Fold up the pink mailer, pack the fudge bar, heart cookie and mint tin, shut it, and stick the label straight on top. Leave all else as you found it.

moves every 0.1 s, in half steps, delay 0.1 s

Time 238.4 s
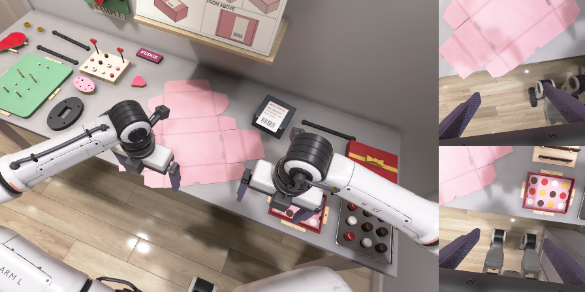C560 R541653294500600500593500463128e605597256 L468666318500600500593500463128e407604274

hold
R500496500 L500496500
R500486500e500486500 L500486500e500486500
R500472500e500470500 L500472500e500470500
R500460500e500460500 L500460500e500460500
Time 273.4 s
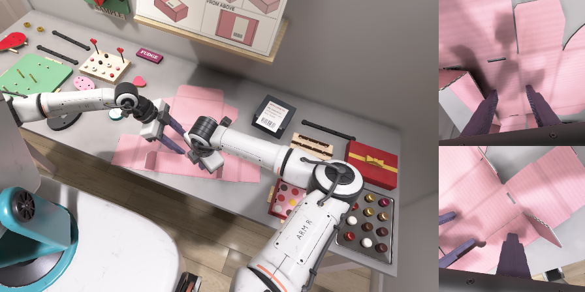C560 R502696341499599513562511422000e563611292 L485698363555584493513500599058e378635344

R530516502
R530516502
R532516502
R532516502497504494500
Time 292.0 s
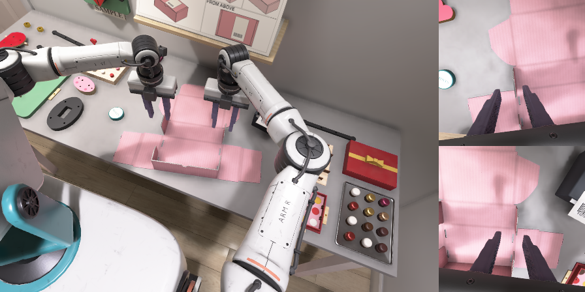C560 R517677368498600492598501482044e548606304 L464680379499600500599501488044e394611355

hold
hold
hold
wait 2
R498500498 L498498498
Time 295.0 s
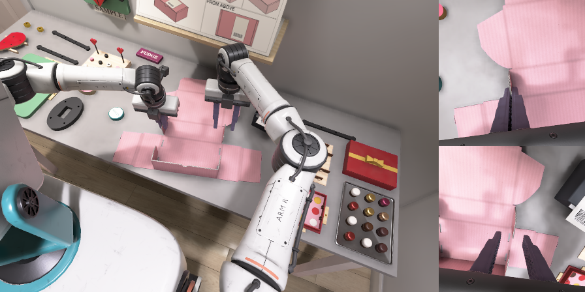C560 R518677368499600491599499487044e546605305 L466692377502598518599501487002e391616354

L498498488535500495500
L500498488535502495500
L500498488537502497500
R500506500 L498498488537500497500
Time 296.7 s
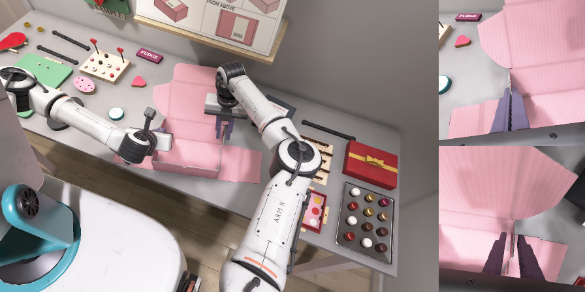C560 R518690367500600491599499487012e546612304 L466690372508574567599500487002e392621352

hold
hold
R500500500500500500500
hold
hold
L500502502502500500524
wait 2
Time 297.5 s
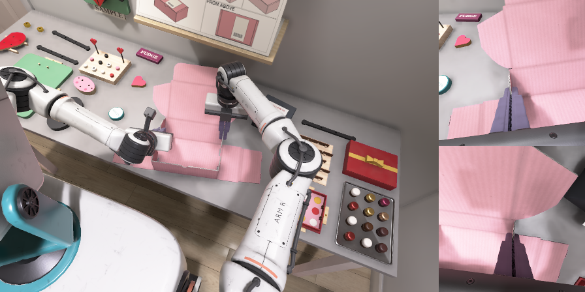C560 R518690367499600491599500487002e547612304 L466690372508574567599500487002e392621352

hold
hold
hold
R502500498508500497500 L499478492
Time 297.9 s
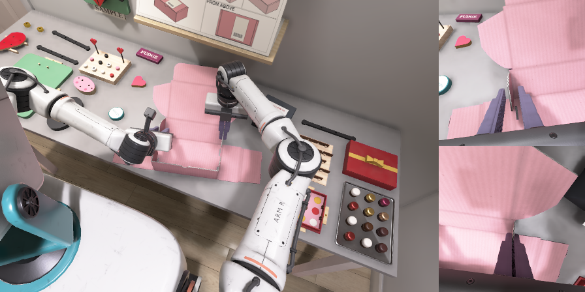C560 R518690367499600490599500487002e546612304 L466690372508573568599501487026e392621352

R501500496519500496500 L496440481
R501500490529500496500 L495428477500500498474
R500500488535498495500 L494446481498498498500
R500502486537498495500e561490454 L487468488492494497500
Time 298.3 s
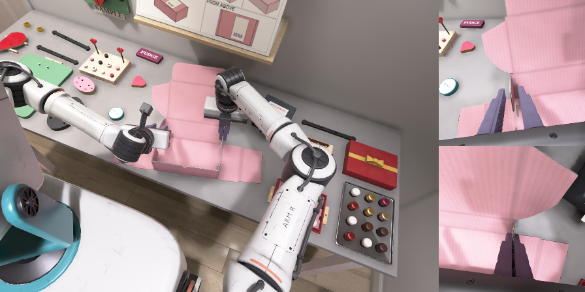C560 R518690366501600502599499486002e554611300 L465681369509573568599500487026e392617353

R498504486537498495500 L473484488487490494500
R496504485537500495500 L461492487481486491500
R496504485537500493500 L452498485475482489500
R496506485537498493500 L448500485473478488500
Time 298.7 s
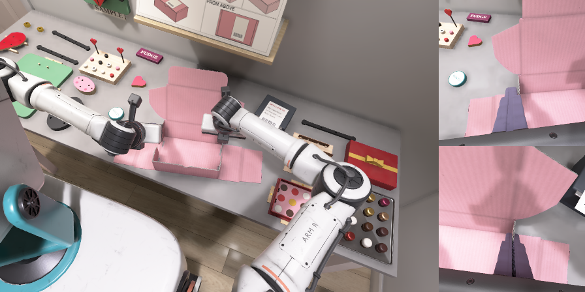C560 R518690363505595531599500486002e566610290 L460676366508579561600495494000e385615353

R498508486537498495500 L448500485473478490500
R500508488537498495500 L448502485473476492500
R500510488537500493500 L447506487473476492500
R499512492529500494500 L449510491473476492500
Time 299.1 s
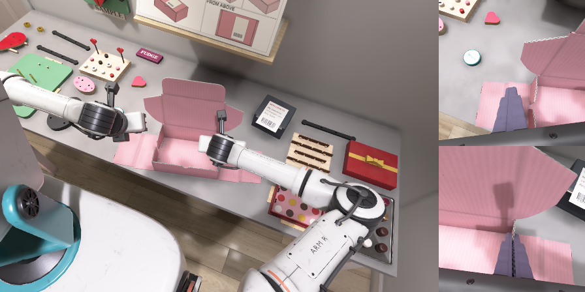C560 R517691360507582556599500487002e572615281 L448676362506589545598487513000e371614350

R499514496 L450516495474476495500
R500514500 L450522499474474497500
R502512500498500500500 L451526502474474497500
L451526502474474499500
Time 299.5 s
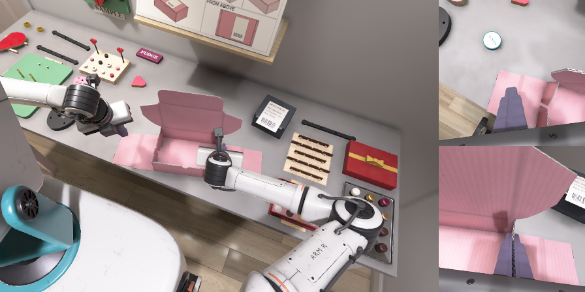C560 R517692358509573568599500487002e573620278 L437679361503596528593487533000e360613345

L449524501474474499500
L450524499474474501500
L451524502475474503500
L464518501482480502500
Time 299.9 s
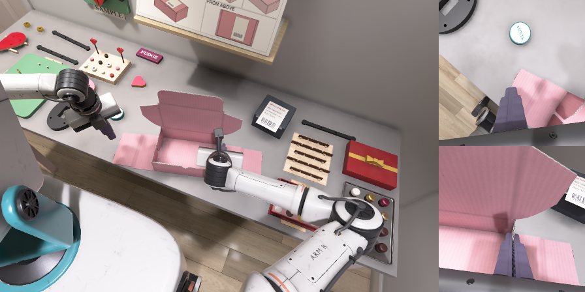C560 R517692358509573568599500487002e573620277 L426684360501600509585494553000e352613340

L482508500
L496502501498498502500
hold
hold
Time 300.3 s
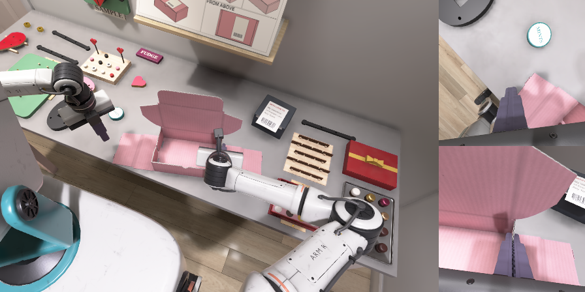C560 R517692358509573568599500487002e573620277 L421687360500600500579500561000e350613338

L503536494e502506500
L506570487500498500500e506518501
L508570489
L509550495
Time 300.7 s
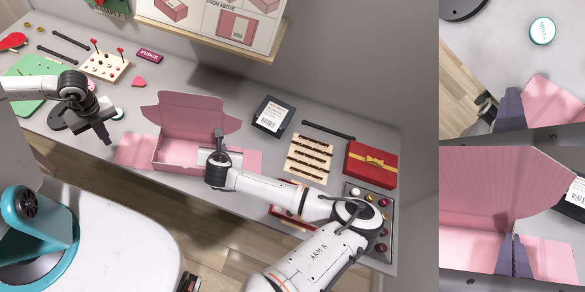C560 R517692358509573568599500487002e573620277 L422694359500600500579500561000e351615338

L514524498
L518506498500500498500
L516500498498500486500
L512494500496500471500
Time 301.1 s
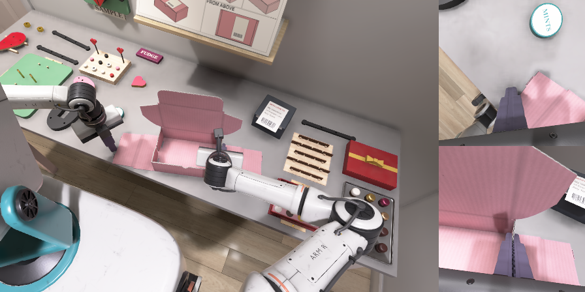C560 R517692358509573568599500487002e573620277 L424700358499600500579500562000e353618339

L514490500495500463500
L516484500497502463500
R498512500 L520478501499508466500
L526474501502516468500
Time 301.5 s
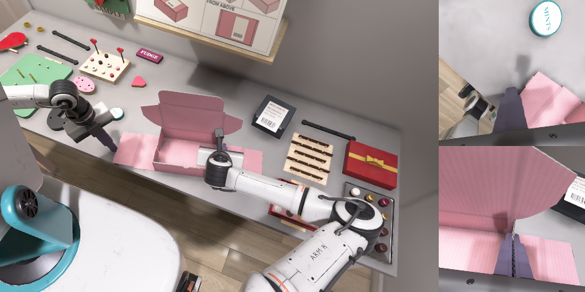C560 R517692358509573568599500486002e573620277 L425699358521598497577485562000e343616332

L538468503507524479500
L548464500512530489500
L559466500513534494500
L563468498513534494500
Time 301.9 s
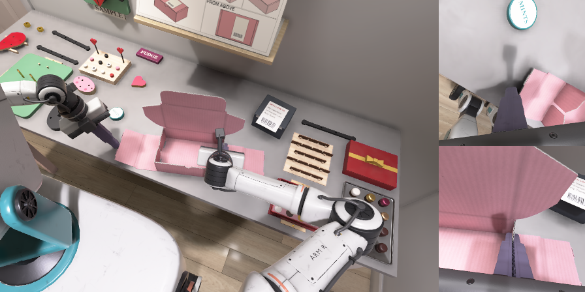C560 R519692359512572568599499484002e573620277 L430693358534594496583472548000e341614329

L555462499512534498500
L553452499512534498500
L557452498512534498500
L563456496513534496540
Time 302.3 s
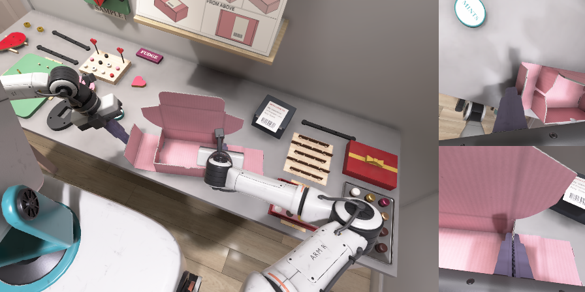C560 R518692359510572568599500485002e573620277 L442684358535594496592467522000e348615336

L567466495513534494500e544496532
L567476495511530491540e545500528
L563494494508522485540e530508516
L557510494505514478529
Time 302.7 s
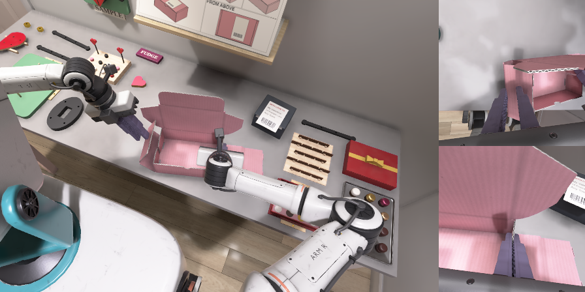C560 R518692359510572568599500486002e573620277 L456677357537593496593462496030e357615343

L549524493501506478500
L543532494498502484496
L529534496499500504500
L516526498503500523500
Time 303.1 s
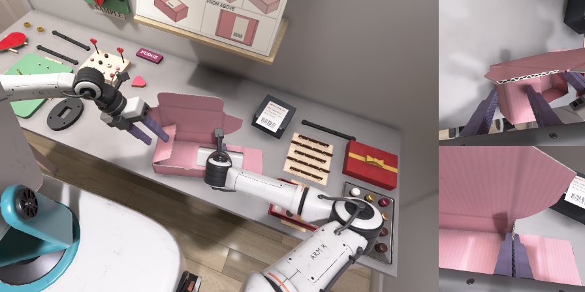C560 R517692359509573568599500486002e573620277 L467681355550587494586450490058e360620343

L506524499503500535500
L502524500505500537500
L498524502505500537500
L496526501505500537493
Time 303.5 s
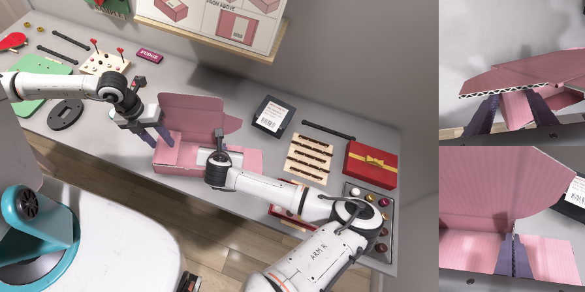C560 R517692359509573568599500486002e573620277 L469686355530595496595469489055e374619349

L494536503505500535500
L492542503504500531490
L485540504503500523500
L483534504502500512484
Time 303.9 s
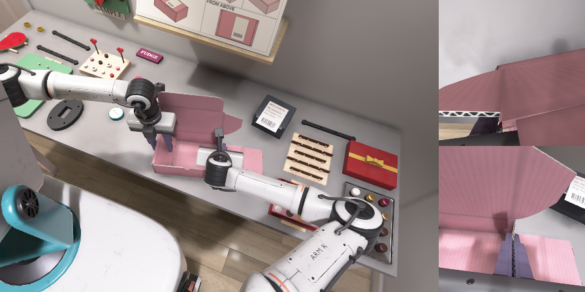C560 R517692359509573568599500486002e573620278 L468693355505600499599495488038e389619353

L482524502501500510500
L480516501500500512490
L478516501500500512490
L478514501501502510490
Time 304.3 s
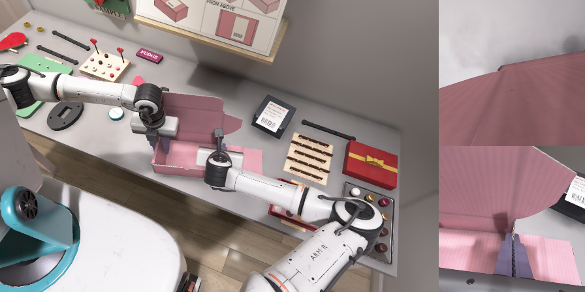C560 R517692358509573568599500487002e573620278 L466696355499600500599501489025e392619353

L482514500501502508490
L486512500501502508490
L490512499501502508492
L494512499501502508493
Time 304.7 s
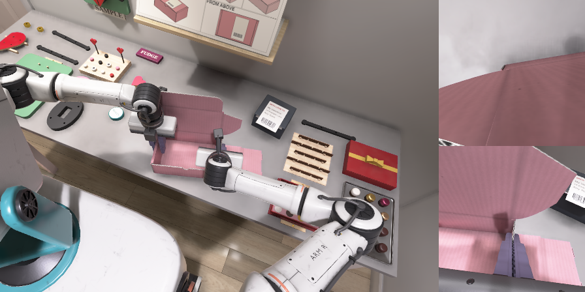C560 R517692358509573568599500487002e573620277 L464696355498600500599502489013e391619353

L496508499499502504495
L496508499499502504495
L496508499501504506495
hold
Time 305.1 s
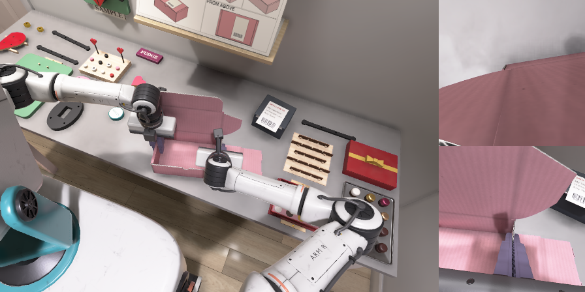C560 R517692358509573568599500487002e573620277 L464696355498600501599502490009e391619353

hold
L496518499
L498526498
L498536498
L498540498
L498528498
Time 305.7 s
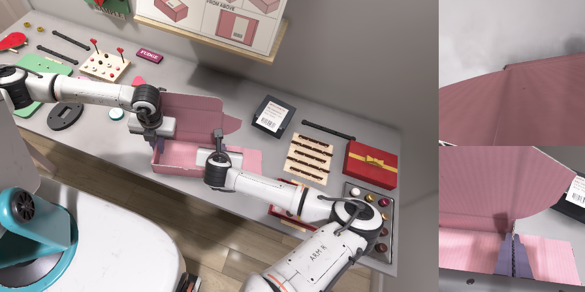C560 R517692358509573568599500487002e573620278 L464697356498600502599502490010e391619353

L498512498497504508514
L498508498
hold
hold
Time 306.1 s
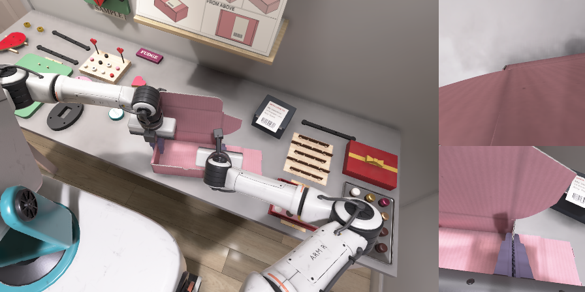C560 R517692358509573568599500487002e573620277 L464697356498600502599502490009e391620353

hold
hold
L500492500
L500456500500500498500
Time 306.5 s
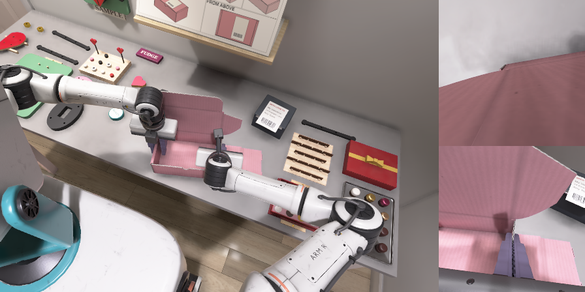C560 R517692358509573568599500487002e573620277 L464698355495600501599505488024e393620353

L502418500499500494500
L500418502499500494500
L498440502499500496500
L492468501498500498500
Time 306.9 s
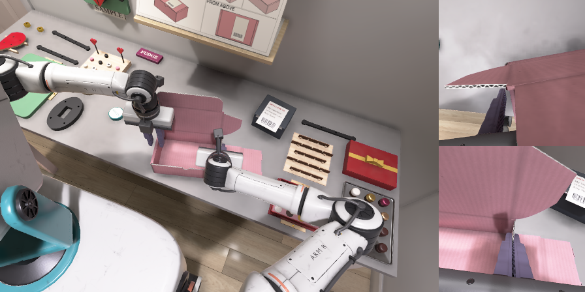C560 R517692358509573568599500487002e573620277 L464683355499600501599501488024e390614354

L486490502
L483504504
L488512502
L494524501
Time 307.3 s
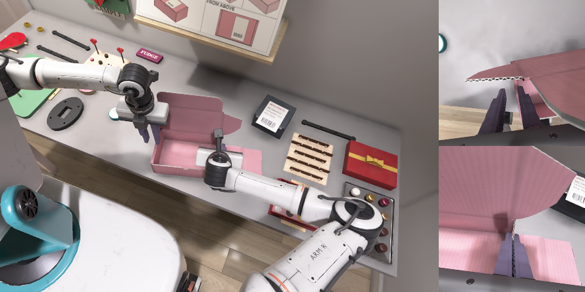C560 R517692358509573568599500487002e573620277 L461681355500600500599500488024e386612354

L498532502
L500536502
L498546502
L498548502
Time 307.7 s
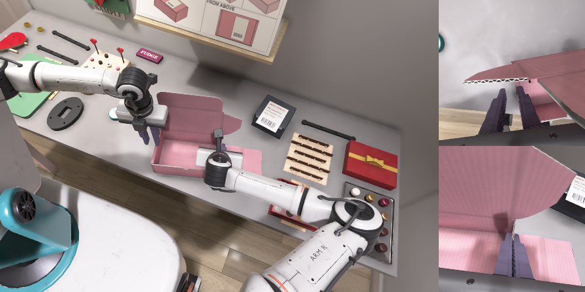C560 R517692358509573568599500487002e573620278 L461683355501600501599499488023e385613353

hold
L496548501499500504500
hold
L496544501
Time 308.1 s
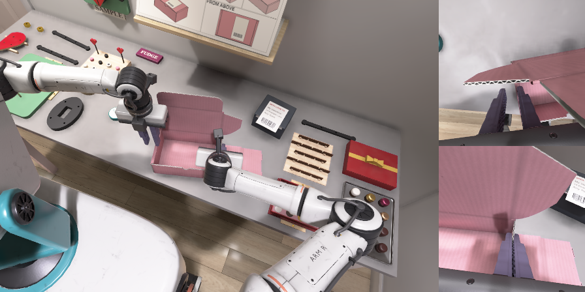C560 R517692358509573568599500487002e573620278 L461683355502600500599498488023e385614353

R504508503 L497534496501496506500
R504504503496500499522 L496522487501492506500
R504502503 L498520488
L498520488
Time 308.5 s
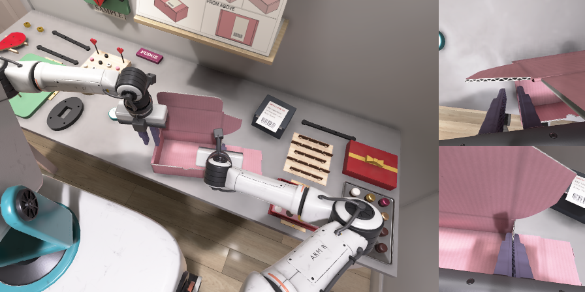C560 R517692358509573568599500487002e573620277 L461683355501600501600499491024e385614353

hold
hold
hold
R500494500
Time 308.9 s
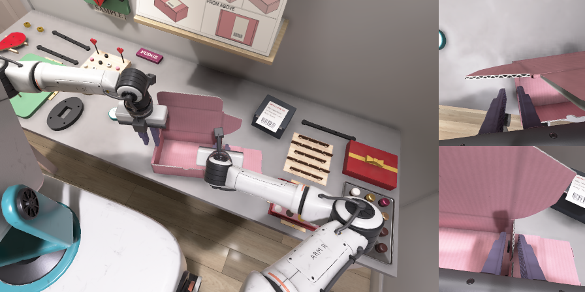C560 R517692358509574567599500487024e573620278 L461683355501600502600499492024e385614353

R500466486
R499440474498500500476
R499444476
R506464485496504501500
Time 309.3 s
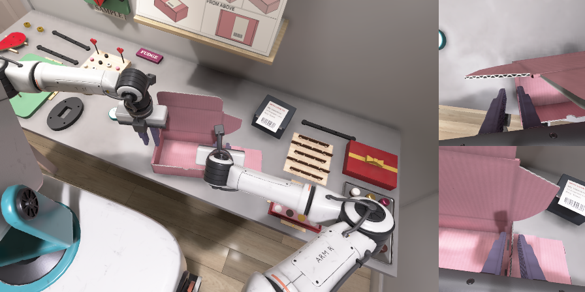C560 R517683355509574567599500487024e575616276 L461683355501600502600499492024e385613353

R518480488491508507500
R530490490486512512500
R540496489482516516500
R548500488480518515500
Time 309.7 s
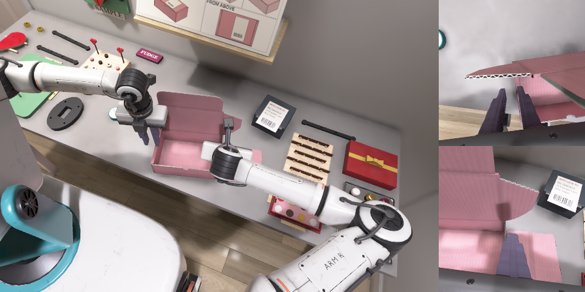C560 R521679352508580560598505480000e578612273 L461683355501600502600499492024e385613353

R552500487478520517500
R550502487476522517500
R550504489476522515500
R550508489476524513500
